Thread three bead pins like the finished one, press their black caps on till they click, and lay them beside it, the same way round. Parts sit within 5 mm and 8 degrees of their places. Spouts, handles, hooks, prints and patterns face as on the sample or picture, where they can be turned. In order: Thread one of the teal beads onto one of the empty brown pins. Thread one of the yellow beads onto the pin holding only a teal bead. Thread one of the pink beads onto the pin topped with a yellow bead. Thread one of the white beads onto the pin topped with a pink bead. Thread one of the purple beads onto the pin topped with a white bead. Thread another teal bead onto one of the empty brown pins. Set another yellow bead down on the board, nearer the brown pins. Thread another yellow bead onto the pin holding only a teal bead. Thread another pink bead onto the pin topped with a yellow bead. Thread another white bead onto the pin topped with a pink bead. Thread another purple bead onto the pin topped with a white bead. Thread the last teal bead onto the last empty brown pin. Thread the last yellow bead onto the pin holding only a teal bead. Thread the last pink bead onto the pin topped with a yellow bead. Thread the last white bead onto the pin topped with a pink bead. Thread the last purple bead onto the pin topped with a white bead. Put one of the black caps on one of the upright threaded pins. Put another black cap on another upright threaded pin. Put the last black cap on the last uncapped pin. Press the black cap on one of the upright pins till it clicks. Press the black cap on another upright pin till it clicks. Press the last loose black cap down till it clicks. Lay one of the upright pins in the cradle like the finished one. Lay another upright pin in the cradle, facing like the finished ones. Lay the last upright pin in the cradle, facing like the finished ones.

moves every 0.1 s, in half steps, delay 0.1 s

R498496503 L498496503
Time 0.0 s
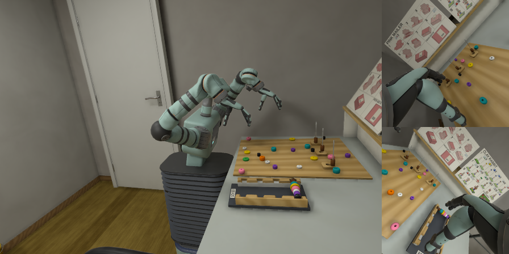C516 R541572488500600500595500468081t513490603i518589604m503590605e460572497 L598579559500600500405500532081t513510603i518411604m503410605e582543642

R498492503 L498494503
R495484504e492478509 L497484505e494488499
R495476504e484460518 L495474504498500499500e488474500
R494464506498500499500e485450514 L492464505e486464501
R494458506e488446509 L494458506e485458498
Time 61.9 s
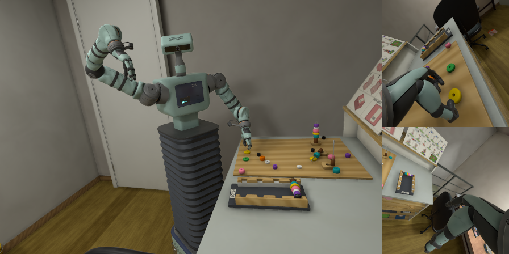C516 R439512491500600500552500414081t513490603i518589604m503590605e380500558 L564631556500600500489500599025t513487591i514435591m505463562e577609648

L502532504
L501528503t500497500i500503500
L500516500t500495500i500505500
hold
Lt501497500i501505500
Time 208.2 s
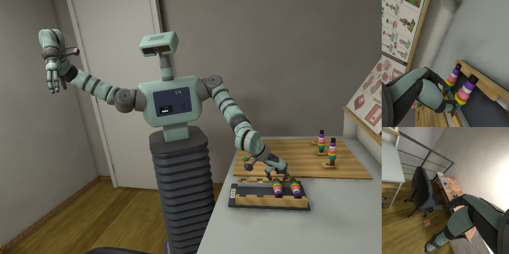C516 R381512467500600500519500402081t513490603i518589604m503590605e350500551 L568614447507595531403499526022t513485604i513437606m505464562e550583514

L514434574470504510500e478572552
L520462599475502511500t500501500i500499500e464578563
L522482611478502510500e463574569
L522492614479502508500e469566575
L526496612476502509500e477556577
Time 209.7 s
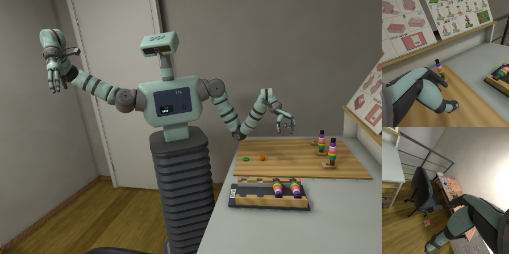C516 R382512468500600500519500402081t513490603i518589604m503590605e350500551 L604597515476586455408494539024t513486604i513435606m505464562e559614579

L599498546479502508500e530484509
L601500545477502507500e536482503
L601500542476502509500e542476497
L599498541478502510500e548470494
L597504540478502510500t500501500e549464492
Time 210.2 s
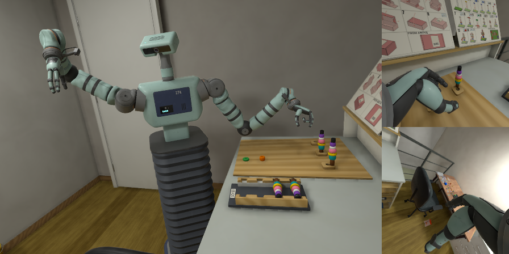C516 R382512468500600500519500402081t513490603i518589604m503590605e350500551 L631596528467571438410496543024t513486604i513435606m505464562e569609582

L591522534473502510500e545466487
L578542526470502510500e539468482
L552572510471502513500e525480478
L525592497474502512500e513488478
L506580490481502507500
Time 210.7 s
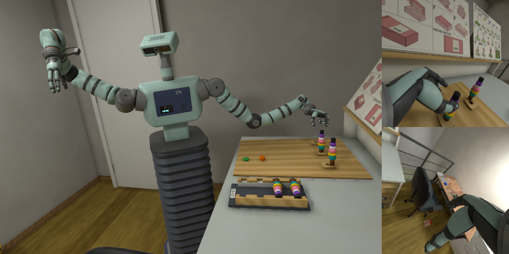C516 R382512468500600499519499402081t513490603i518589604m503590605e350500551 L654604536458547422412499547025t513487604i513435606m505464562e581599579

L496558488491502504500
L494530491
L496506495500500500500
hold
L497498501
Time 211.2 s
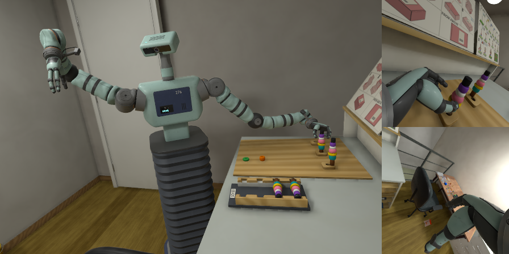C516 R382512468500600500519500402081t513490603i518589604m503590605e350500551 L654617534455537419412500548025t513487604i513435606m505464562e582598576

hold
hold
hold
L498498499
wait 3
L493500489
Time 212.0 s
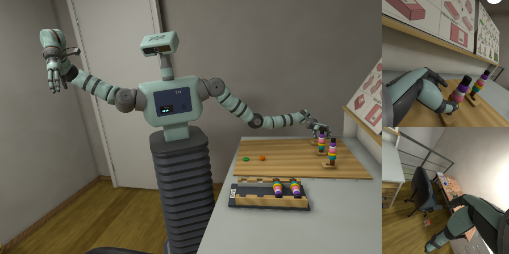C516 R382512468500600500519500402081t513490603i518589604m503590605e350500551 L654618534455537419412500548025t513487604i513435606m505464562e582599576

L486506477
L482508475
L486506477t500497500i500503500
L492502486t500492500i500509500
L496502495t500497500i500504500
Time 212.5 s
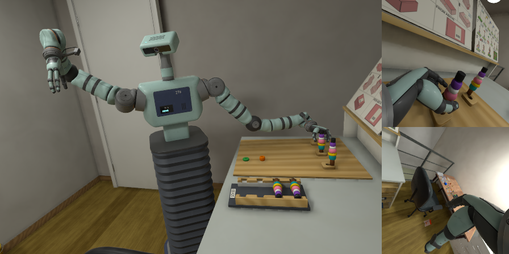C516 R382512468500600500519500402081t513490603i518589604m503590605e350500551 L651620528455537419412500548023t513486604i513436606m505464562e578601573

Lt501486498i502513497m500500499
Lt500497500i500504500m500500501
Li500503500
Lt501486497i502515496m500500499
L498496499t502474491i504527489m500500497
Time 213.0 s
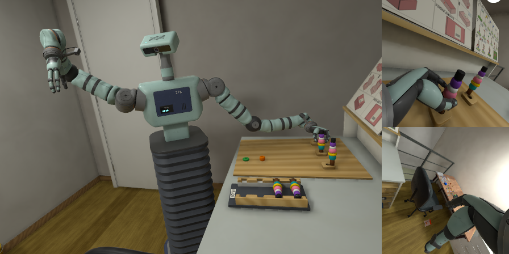C516 R382512468500600500519500402081t513490603i518589604m503590605e350500551 L651620528455537419412500548015t513481605i513442606m505464562e578602573

Lt503469487i505531485
Lm500500497
L499494502t504469487i505531485m500500497
L499492502
Lm500500497
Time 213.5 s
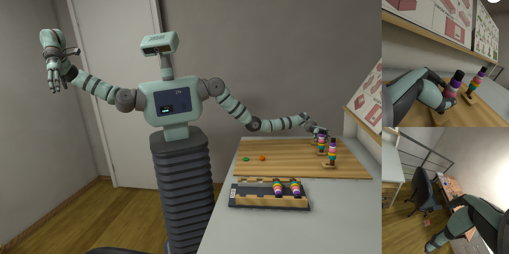C516 R382512468500600500519500402081t513490603i518589604m503590605e350500551 L651620528455537419412500548012t513479604i513444605m505464558e578602573

L500494500
L500494500t503471489i505529487m500500497
L500494500
L499494502t503472489m500499498
L497494501i505528488
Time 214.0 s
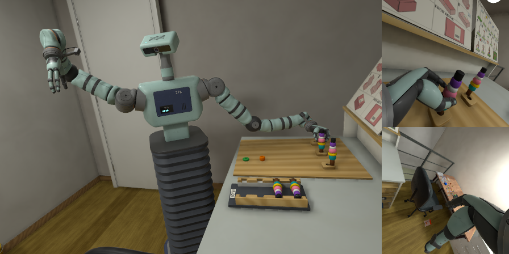C516 R382512468500600500519500402081t513490603i518589604m503590605e350500551 L651619528455537419412500548012t513479604i512444605m505464554e578602573

L497492501t503473490i505527489m500499499
L500492500
hold
Lt503474491i505526489
Lt503475491
Li505525490
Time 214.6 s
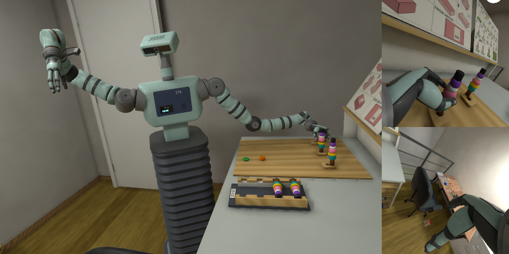C516 R382512468500600500519500402081t513490603i518589604m503590605e350500551 L651618528455537419412500548013t513479604i512444605m505463553e578602573

L499494502
L497478501t502476492
L496462500503500499500
L491462495512498496500
L479472485521498492500e480516490
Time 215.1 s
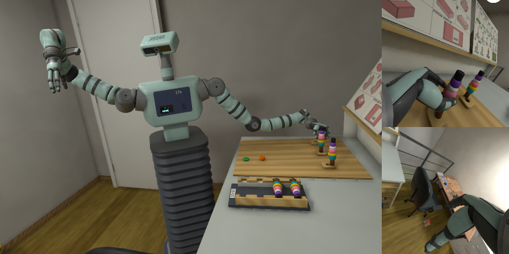C516 R382512468500600500519500402081t513490603i518589604m503590605e350500551 L651614528456538419412500548013t513479604i512444605m505463553e577602574

L453482465525498489500e459530480
L433488448526496488500e445538476
L422494439528496489500e438534474
L421496438530498490500e442528472
L422496439531498488500e446522470
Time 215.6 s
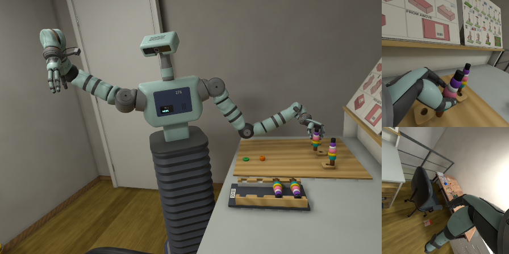C516 R382512468500600500519500402081t513490603i518589604m503590605e350500551 L637611517463561430410497544013t513479604i512444605m505463553e565610568

L422500439533498487500e448516466
L423498437533498487500e459512480
L423498437533498487500e478508505
L422500439532498489500e491506506
L424500440531498488500e497500493
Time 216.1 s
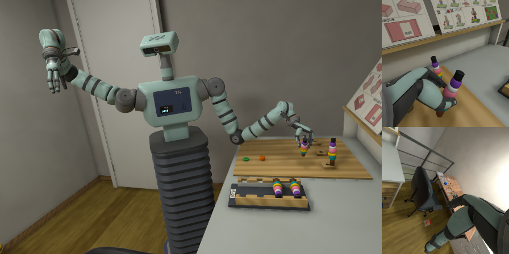C516 R382512467500600500519500402081t513490603i518589604m503590605e350500551 L616612500475584453408495540013t513479604i512444605m505463553e553615563

L424502440532498486500e492496471
L422502439533496487500e494490456
L422500436532496489500e498486450
L422500436532498489500e494482440
L423502437533498487500e488478432
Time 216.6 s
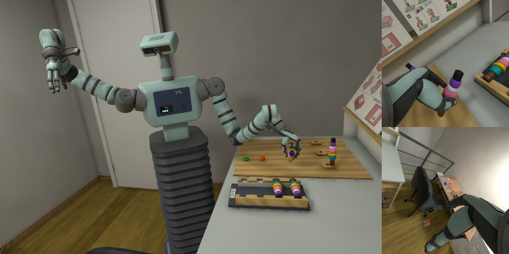C516 R382512467500600500519500402081t513490603i518589604m503590605e350500551 L594614484487597481406495534013t513479604i512444605m505463553e551613555

L425502438533496487500e471474424
L424500440533496487500e452470417
L421500438532496489500e444464419
L421502438531498488500
L421502441531498488500
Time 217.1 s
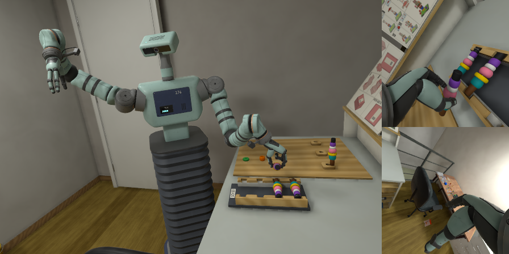C516 R382512467500600500519500402081t513490603i518589604m503590605e350500551 L573615467500599514404496529013t513479604i513444605m505463553e542605533

L426510441531496488500
L431518444530498490500
L451524461527498490500
L475526480522498490500
L491516495512498496500
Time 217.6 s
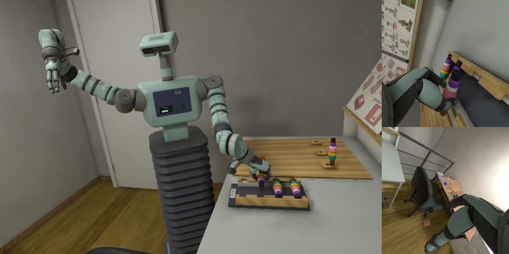C516 R381512467500600500519500402081t513490603i518589604m503590605e350500551 L554619452510590543403499525013t513479604i513444605m505463553e529588514

hold
L504498505499500502500
hold
hold
hold
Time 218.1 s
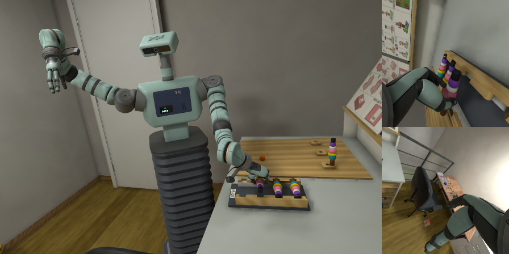C516 R382512467500600500519500402081t513490603i518589604m503590605e350500551 L553622451512587548403500525013t513479604i513444605m505463553e528584511

hold
hold
hold
hold
L503506507503500499500
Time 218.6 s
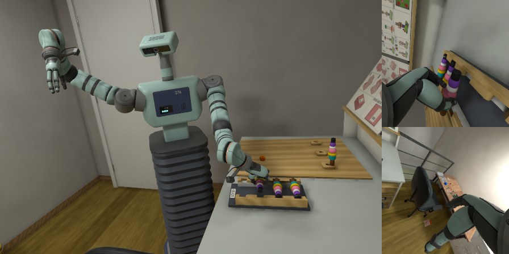C516 R381512467500600500519500402081t513490603i518589604m503590605e350500551 L553622451512587548403500525013t513479604i513444605m505463553e528584511

L504516509505500499500
L505520508
L504520505503500499500
L502516504
L501512503t501481495i503519494
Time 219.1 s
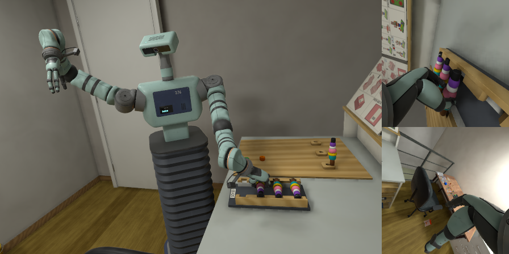C516 R381512467500600500519500402081t513490603i518589604m503590605e350500551 L554627452513585551403500525013t513479604i513444605m505463553e529583511

L501508503t500494499i501507499
Lt500501500i500499500
Li500499500
Lt500501500i500498500
Lt500502500i500498500
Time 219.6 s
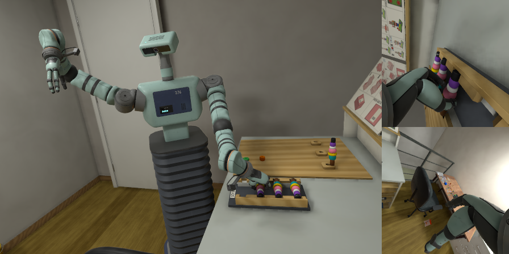C516 R381512467500600500519500402081t513490603i518589604m503590605e350500551 L553629452513585551403500525017t513482604i512442606m505463553e529582510

Lt500505500i500495500m500500501
Lm500501505
Lt500502500m500500505
Lm500500505
Lm500500505
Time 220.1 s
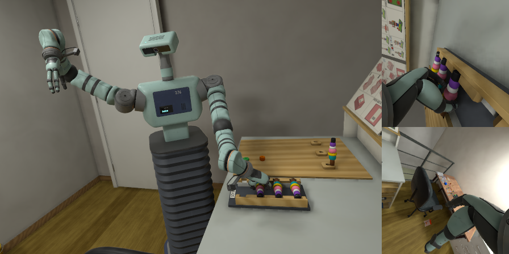C516 R381512467500600500519500402081t513490603i518589604m503590605e350500551 L553629452513585551403500524023t513486604i512437606m505463557e529582510

hold
Lm500500503
hold
hold
L500478500
L500458496497502501500
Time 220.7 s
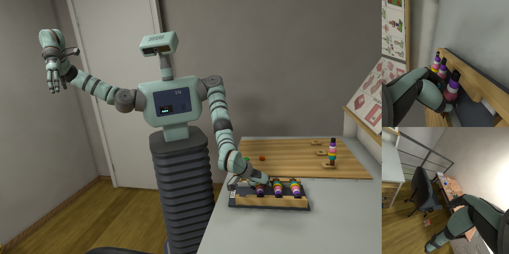C516 R381512467500600500519500402081t513490603i518589604m503590605e350500551 L553628452513585551403500524023t513485604i512436606m505463562e529582510

L501444498490504505500
L506438506479504511500e507536523
L527442525473504514500
L549452546472506516500
L565460563473506514500
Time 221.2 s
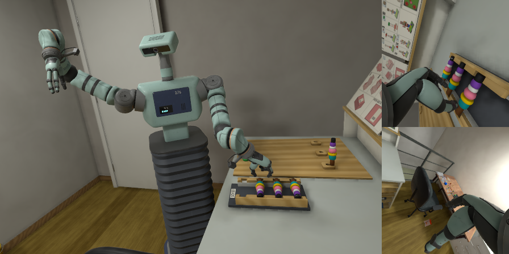C516 R381512467500600500519500402081t513490603i518589604m503590605e350500551 L557614454507594535404496529023t513485604i512436606m505463562e530590516

L573468572473504514500
L572474570473504514500
L571476564471506513500i500499500e545536553
L571478560470506515500e551530552
L576478556469506516500t500501500e550522549
